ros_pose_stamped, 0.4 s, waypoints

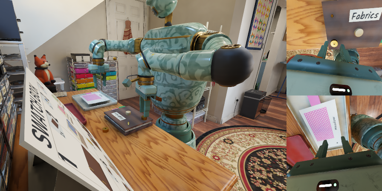R 402 -258 110, 0 1 -100, -100 0 0, 44. L 367 134 67, 1 -1 -100, -28 -96 0, 38. Base. Camera 714 567 317, -59 -75 -31, -79 61 2
right_pose: {position: {x: 0.4015, y: -0.2576, z: 0.1096}, orientation: {x: -0.706, y: 0.708, z: 0.004, w: 0.001}}
right_gripper: {position: 0.0436}
left_pose: {position: {x: 0.3674, y: 0.1337, z: 0.0673}, orientation: {x: 0.990, y: -0.142, z: 0.008, w: 0.002}}
left_gripper: {position: 0.0379}
base: {forward: 0.0000, left: 0.0000, turn_left: 0.000}

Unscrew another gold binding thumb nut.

right_pose: {position: {x: 0.4015, y: -0.2575, z: 0.1095}, orientation: {x: -0.706, y: 0.708, z: 0.004, w: 0.001}}
left_pose: {position: {x: 0.3673, y: 0.1334, z: 0.0485}, orientation: {x: 0.957, y: -0.289, z: 0.008, w: -0.002}}
